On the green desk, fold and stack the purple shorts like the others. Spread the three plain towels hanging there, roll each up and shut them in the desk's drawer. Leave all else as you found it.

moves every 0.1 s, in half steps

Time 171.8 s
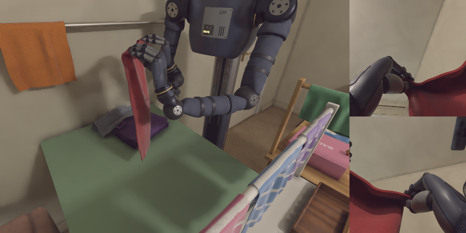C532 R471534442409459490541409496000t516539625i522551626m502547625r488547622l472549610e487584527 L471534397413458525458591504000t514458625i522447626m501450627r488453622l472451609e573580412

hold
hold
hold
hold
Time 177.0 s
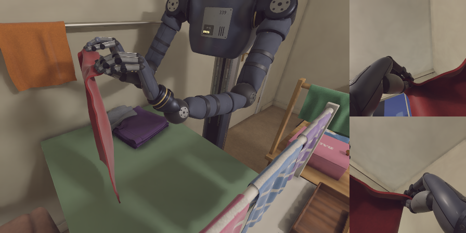C532 R436533389422485439514401507000t516539625i522551626m502547625r488547622l472549610e466578497 L459533350406485469486599494000t514457625i522447626m501450627r488453622l472451609e566573404

R460504450504488493500e475478468 L480504463503488495500e489478475
R464504453503488495500e478480470 L482504463503488495500e486480480
R467506457503488495500e482482473 L483506467503490495500e485482484
R470506462503490495500e483482478 L484506472504490493500e487484487
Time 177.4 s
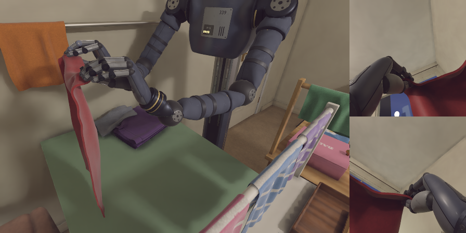C532 R428535378428490432509401505000t516539625i522551626m502547625r488547622l472549610e461574490 L455535341409490461491599495000t514457625i522447626m501450627r488453622l472451609e562568400

R474506469503490495500 L487506476503488495500e489488493
R479506477503488495500 L490506481503488495500
R485506484505488495500 L492506488503488495500
R492506490503490495500 L495506495503488495500
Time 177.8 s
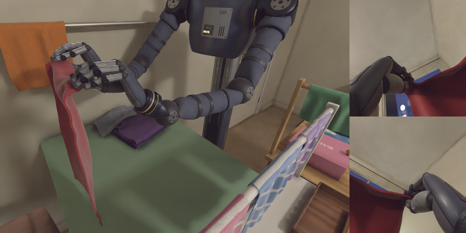C532 R423537372433495426504400503000t516539625i522551626m502547625r488547622l472549610e457570487 L452536336412495453495600497000t514457625i522447626m501450627r488453622l472451609e560567399

R497504497501494496500 L498504500
hold
L502500498
hold
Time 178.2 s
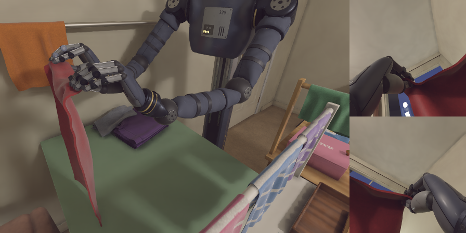C532 R423537371435496424503400503000t516539625i522551626m502547625r488547622l472549610e456570487 L452537336413496450497600498000t514457625i522447626m501450627r488453622l472451609e559567401

hold
R500500500
hold
R500504500502500498500 L500504500500500498500e508500492
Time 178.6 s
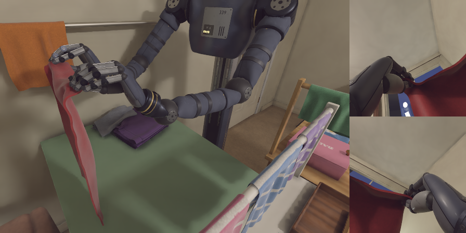C532 R423537371435496424503400503000t516539625i522551626m502547625r488547622l472549610e456570487 L452537336413496450497600498000t514457625i522447626m501450627r488453622l472451609e559567401

R502508500 L500510500503500497500e510500490
R502514500503500497500 L502514500503500497500e509502496
R502518502503500497500 L503518503503500497500e508504500
R503520503503500497500 L503520503503500497500e508506502
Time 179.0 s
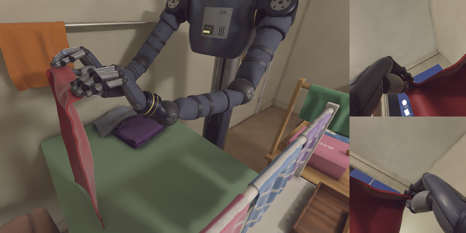C532 R423540371435499424500400500000t516539625i522551626m502547625r488547622l472549610e457571488 L452540336413500450500600500000t514457625i522447626m501450627r488453622l472451609e561568399

R503522503503500497500 L501522504503500497500e505506503
R503524503503500497500 L503524503503500497500
R503526503503500497500 L503526503503500497500
R505526503503500497500 L505526503503500497500
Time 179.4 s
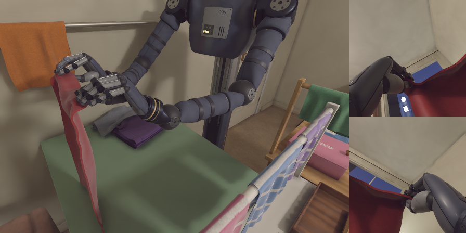C532 R424546372435503424498400498000t516539625i522551626m502547625r488547622l472549610e459572489 L453546337413503450502600502000t514457625i522447626m501450627r488453622l472451609e563569400

R507524506505500495500 L507524506503500495500
R508526508505500495500 L508524508505500495500
R512526511503500495500 L512526511505500495500
R516528512503500495500 L516530512503500495500
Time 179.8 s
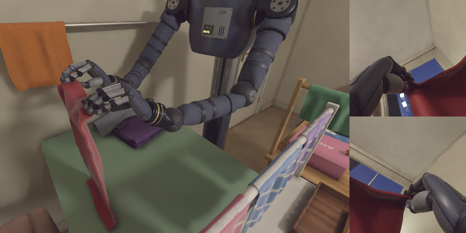C532 R425552373436508424494400495000t516539625i522551626m502547625r488547622l472549610e461574492 L455552338413508451506600505000t514457625i522447626m501450627r488453622l472451609e566572402

R517528514503500495500 L517530514503500497500
R521530517505500495500 L521530515503500495500
R522532519505500495500 L523530517505500495500
R524532522503500495500e509508525 L524532522505500495500
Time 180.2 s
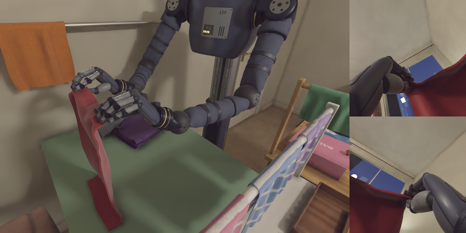C532 R430559377436513424490401491000t516539625i522551626m502547625r488547622l472549610e464577496 L459559342414513451510599508000t514457625i522447626m501450627r488453622l472451609e571576406

R528532523503500495500 L528534523503500495500
R530536523505500495500 L529536525503500497500
R533538526 L531536528505500497500
R535536528503500497500 L535536528505500495500
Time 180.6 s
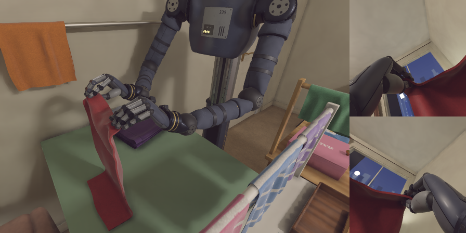C532 R436567382437517425487402489000t516539625i522551626m502547625r488547622l472549610e467580502 L465567347414517451513598512000t514457625i522447626m501450627r488453622l472451609e579581412

R534536530503500495500 L536538529503500495500
R538540533505500495500 L538540531503500495500
R541540534505500495500 L539540534503500495500
R541542534503500495500 L543540536503500495500
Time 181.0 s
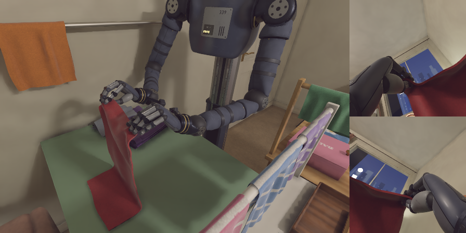C532 R445576390437523425483403485000t516539625i522551626m502547625r488547622l472549610e473582509 L474576354415523452518597514000t514457625i522447626m501450627r488453622l472451609e588585419

R543542535503500495500e518506531 L543542536505500497500
R547544537505500495500 L544544539505500497500
R546546539505500495500 L546546539503500495500
R548546542503500495500 L548546542503500495500
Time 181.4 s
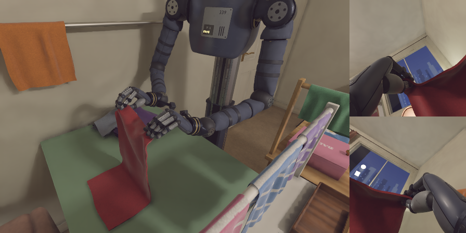C532 R455587398438527426479404482000t516539625i522551626m502547625r488547622l472549610e478584517 L484586363416527452521596517000t514457625i522447626m501450627r488453622l472451609e598588427

R548546542503500495500 L548546540505500495500
R535530526 L533532526
R512512509 L512512511
hold
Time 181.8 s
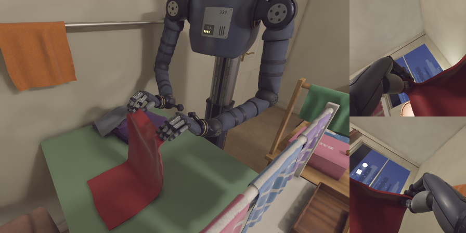C532 R463593404439530427477405481000t516539625i522551626m502547625r488547622l472549610e482584521 L492593369417530453523595520000t514457625i522447626m501450627r488453622l472451609e605588432

hold
hold
hold
L502498500
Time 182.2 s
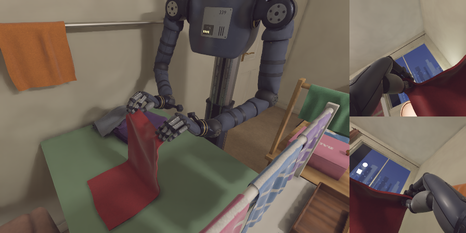C532 R462593404439530427476405481000t516539625i522551626m502547625r488547622l472549610e482584521 L491593369417530453523595520000t514457625i522447626m501450627r488453622l472451609e605588432

R502498500 L502498500
R500498500
hold
hold
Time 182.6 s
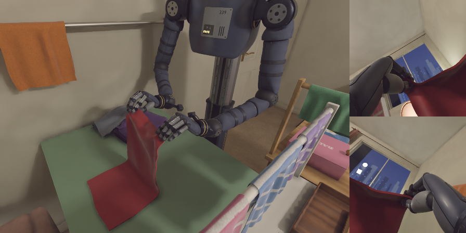C532 R462593404439530427476405481000t516539625i522551626m502547625r488547622l472549610e482584521 L491593369417530453523595520000t514457625i522447626m501450627r488453622l472451609e605588433

L502500500
hold
hold
hold
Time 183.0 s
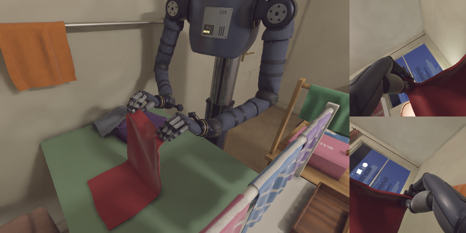C532 R462593404439530427477405481000t516539625i522551626m502547625r488547622l472549610e482584521 L492593369417530453523595520000t514457625i522447626m501450627r488453622l472451609e606588432

hold
hold
hold
hold
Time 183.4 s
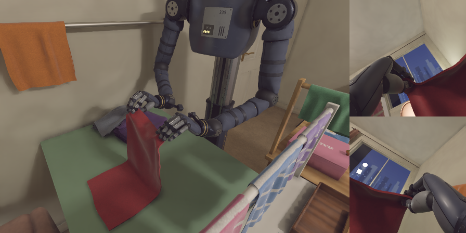C532 R462593404439530427477405481000t516539625i522551626m502547625r488547622l472549610e482584521 L492593369417530453523595520000t514457625i522447626m501450627r488453622l472451609e606588432

hold
hold
hold
hold
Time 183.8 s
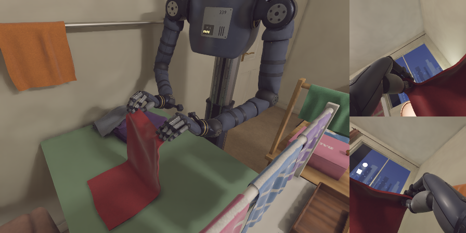C532 R462593404439530427477405481000t516539625i522551626m502547625r488547622l472549610e482584521 L492593369417530453523595520000t514457625i522447626m501450627r488453622l472451609e606588432

hold
hold
hold
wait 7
R500498500 L500498500
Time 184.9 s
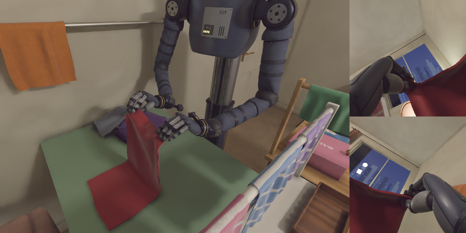C532 R462593404439530427477405481000t516539625i522551626m502547625r488547622l472549610e482584521 L492593369417530453523595520000t514457625i522447626m501450627r488453622l472451609e606588432

Re493508503 Le504510499
Re493518505 Le504520499
Re496524507 Le503526503
Re498528508 Le503530503
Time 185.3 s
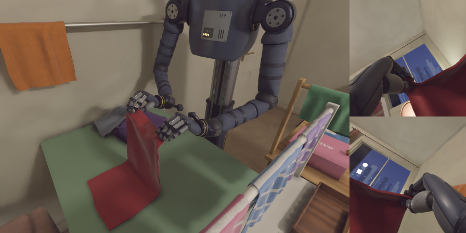C532 R462593404439530427476405481000t516539625i522551626m502547625r488547622l472549610e481588522 L492593369417530453523595520000t514457625i522447626m501450627r488453622l472451609e606592433

Re498534508 Le503534503
Re499536506 Le503538503
Re499538506 Le502538502
Re499536504 Le500538502
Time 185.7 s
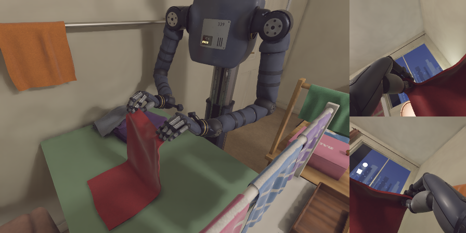C532 R462593404439530427476405481000t516539625i522551626m502547625r488547622l472549610e481595523 L492593369417530453523595520000t514457625i522447626m501450627r488453622l472451609e607600433

Re499534504 Le500536502
Re500530502 Le500532502
R500500500e500524502 L500500500e498526502
Re500518502 Le498518500
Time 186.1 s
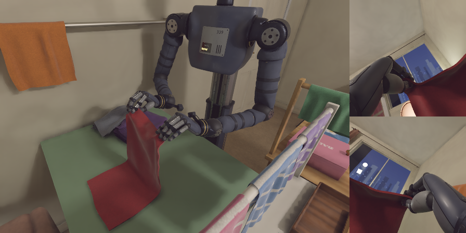C532 R462593404439530427476405481000t516539625i522551626m502547625r488547622l472549610e481602523 L492593369417530453523595520000t514457625i522447626m501450627r488453622l472451609e607607433

hold
R502500500
hold
hold
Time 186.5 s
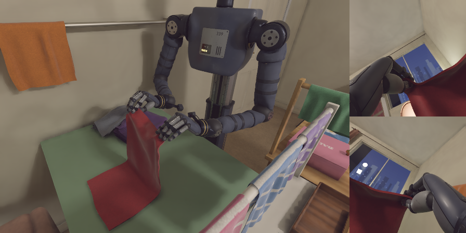C532 R462593404439530427477405481000t516539625i522551626m502547625r488547622l472549610e481603523 L492593369417530453523595520000t514457625i522447626m501450627r488453622l472451609e607608433

hold
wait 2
R498500498 L500500498
R499500496 L501500496 B498500499
R497500495 L497500495 B497500498
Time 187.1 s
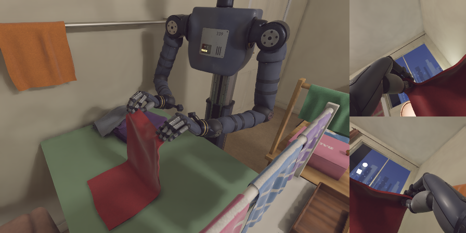C532 R462593404439530427476405481000t516539625i522551626m502547625r488547622l472549610e481603523 L492593368417530453523595520000t514457625i522447626m501450627r488453622l472451609e607608433

R497500495 L497500495 B496500497
R496500491 L497500493 B495500497
R496500489500498498500 L496500489 B495500496
R497500485 L497500485500498500500 B494500496
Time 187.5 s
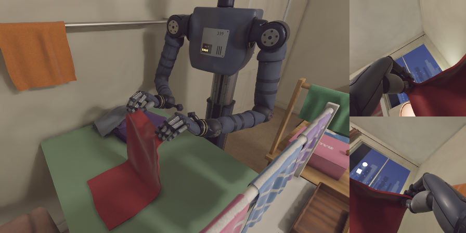C532 R462593404439530427476405481000t516539625i522551626m502547625r488547622l472549610e482604524 L491593369416530454524595519000t514457625i522447626m501450627r488453622l472451609e606608433

R494500482500498500500 L498500483 B492500495
R494498482 L498500483500498500500 B491500495
R496498483 L498500483 B491500494
R495500478500498500500 L496498481500498500500 B490500494
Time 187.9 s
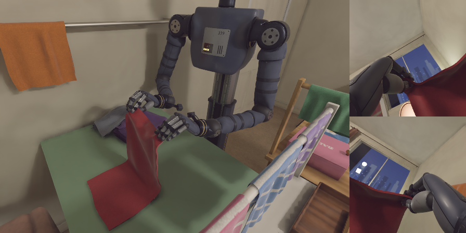C532 R461593405438530427476405481000t516539625i522551626m502547625r488547622l472549610e484604524 L490593369416530454524595519000t514457625i522447626m501450627r488453622l472451609e606608433

R494500474 L495498476 B489500493
R494500472500498500500 L495502476500496500500 B488500493
R492500472500496500500 L498500475 B488500493
R492500472 L498498473500498500500 B487500492
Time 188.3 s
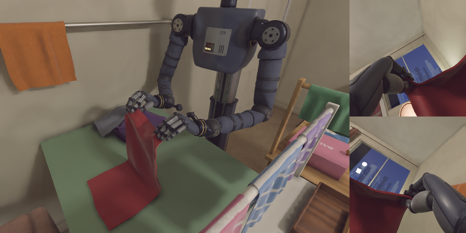C532 R461593405438530427476405481000t516539625i522551626m502547625r488547622l472549610e487604525 L490593369416530454523595519000t514457625i522447626m501450627r488453622l472451609e605607433

R493498470500498500500 L496500470500496498500 B486500491
R493500468500496500500 L496500470 B486500491
R493500466500496500500 L496500470500496500500 B486500491
R492500463500496500500 L497500467 B485500491
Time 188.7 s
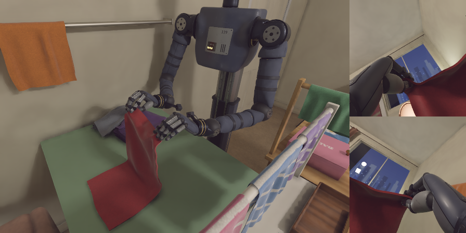C532 R461593405438530427476405481000t516539625i522551626m502547625r488547622l472549610e491604525 L489593370416530454524595519000t514457625i522447626m501450627r488453622l472451609e605607433

R492500463 L495500466500496500500 B484500490
R492500463502496500500e487496466 L497500467500496500500 B484500490
R492498461e485494466 L497498469500496500500 B484500490
R492498461500496500500 L496500464500496500500 B483500490
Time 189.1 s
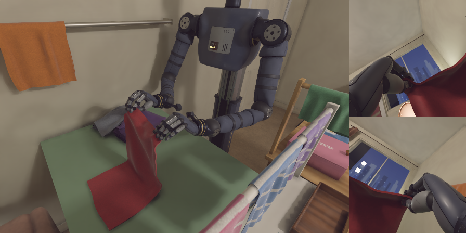C532 R460593405438530428476405481000t516539625i522551626m502547625r488547622l472549610e493603526 L489593370416530455524595519000t514457625i522447626m501450627r488453622l472451609e605606433

R492500461 L496498462500496500500 B483500490
R492500461500496500500 L498500465500496500500 B483500490
R493498459500494500500 L498500465500496500500 B483500490
R491500459 L496500464500496500500 B483500489
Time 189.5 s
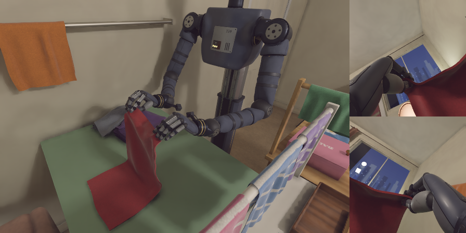C532 R460593406438530428477405481000t516539625i522551626m502547625r488547622l472549610e497602526 L489593370416530455524595519000t514457625i522447626m501450627r488453622l472451609e605604434

R490500461500496498500 L496498464500496500500 B484500489
R492500461500496498500 L496500464500494500500 B484500490
R493500459500496500500 L498500463 B484500490
R495500460500496500500 L500498465500496500500 B484500490
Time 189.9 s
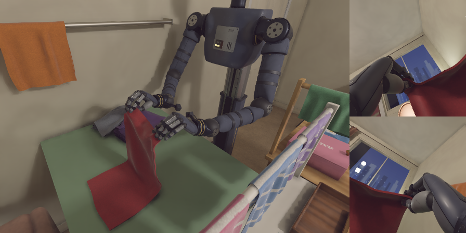C532 R460593406438530428476405481000t516539625i522551626m502547625r488547622l472549610e501599525 L489593370416530455524595519000t514457625i522447626m501450627r488453622l472451609e604602434

R494498462500496500500 L500500465500496500500 B484500490
R494498462500496500500 L497500467500496500500 B484500490
R494500464500496500500 L499500467500496498500 B485500491
R494500464500496500500 L499500467500496498500 B486500491
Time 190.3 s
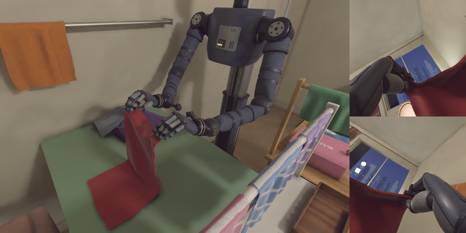C532 R460593406438530428476405481000t516539625i522551626m502547625r488547622l472549610e505596525 L489593370416531455524595519000t514457625i522447626m501450627r488453622l472451609e604600435

R494500464500496500500 L499500469500496500500 B486500492
R495500466500496500500 L498500471500496500500 B486500492
R496500470502496498500 L500500471500496500500 B487500492
R496498470 L500498473500496500500 B488500492
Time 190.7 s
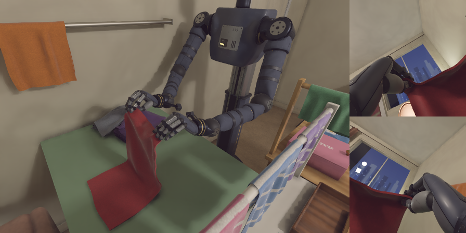C532 R460593406438531428476405480000t516539625i522551626m502547625r488547622l472549610e508592524 L489593370416530455524595519000t514457625i522447626m501450627r488453622l472451609e603597435

R494498472500498500500 L500500475500496500500 B489500493
R496500472500496500500 L500500475500496500500 B490500494
R498500473500496500500 L501498476 B490500494
R499500477 L503500478500498500500 B491500495
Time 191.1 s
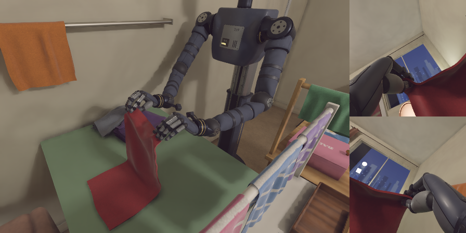C532 R460593405438530427476405481000t516539625i522551626m502547625r488547622l472549610e511588522 L489593370416530454524595519000t514457625i522447626m501450627r488453622l472451609e603595436

R501500480500498500500 L502498482500496500500 B492500495
R498500481 L502500484 B493500496
R498500483500498500500 L501502486 B494500496
R499500485 L501502486500498500500 B495500497
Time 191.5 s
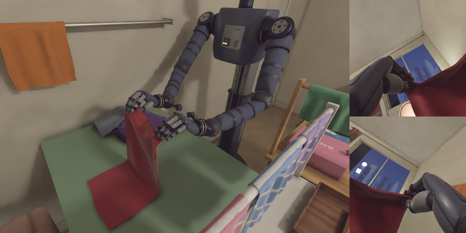C532 R461593405438530427476405481000t516539625i522551626m502547625r488547622l472549610e513584520 L490593370416530454524595519000t514457625i522447626m501450627r488453622l472451609e603594436

R501500488500498498500 L503498488 B496500498
R503498488 L504498491 B497500499
R502498492 L504500493500498500500 B497500499
R501500496 L503500497
